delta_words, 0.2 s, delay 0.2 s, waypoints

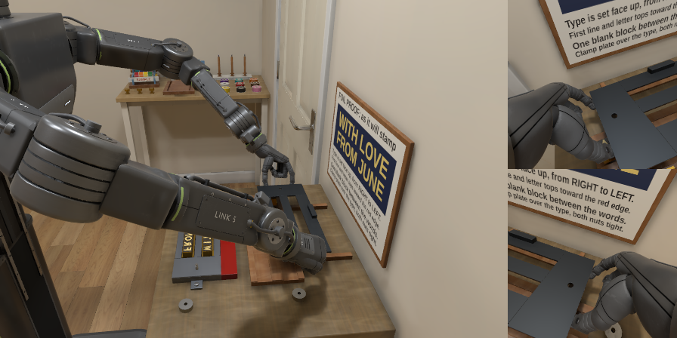R 100 502 558, -4 89 46, 100 3 4, 34, tips 14 5 104, 19 73 106, 5 30 61, -8 28 57, -16 28 52. L 68 503 854, 5 89 -46, -99 -3 -16, 33, tips 14 -6 105, 19 -73 106, 4 -30 61, -8 -28 57, -16 -28 52. Base. Camera 555, 0 47 88, 100 0 0

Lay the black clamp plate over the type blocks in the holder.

R left 61 up 2 near 2 tipaway 1 open 1t506499500i501500500m500500501r500500500l501500500 L left 58 up 2 near 10 cw 1t505500500i502501500m500501501r500500500l501500501 B500500500
